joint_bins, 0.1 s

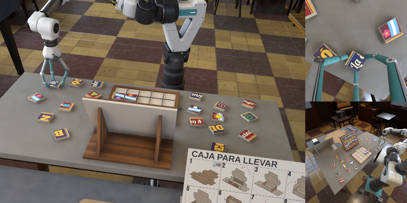R joints 73 130 -89 98 -78 71 -102, 147 -684 14, 0 0 -100, -37 -93 0, 62, tips 0 -37 199, 33 19 199, -32 19 199. Torso joints 283. Base. Camera 1759 -685 936, -80 26 -54, 27 96 6

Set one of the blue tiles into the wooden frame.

128 128 128 128 128 128 128 74 128 132 127 122 124 127 134 124 127 128 128 128 128
